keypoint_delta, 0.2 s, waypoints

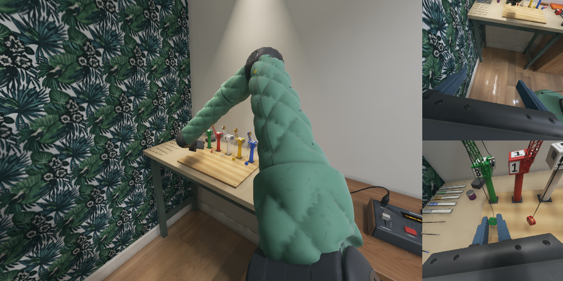R -61 423 975, 35 52 78, 91 0 -41, 18. L -616 280 364, 42 65 63, 77 11 -62, 110. Camera 477, 0 37 93, 100 -1 0

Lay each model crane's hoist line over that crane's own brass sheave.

R504503505517496494485496508 L500500500499500500500501500
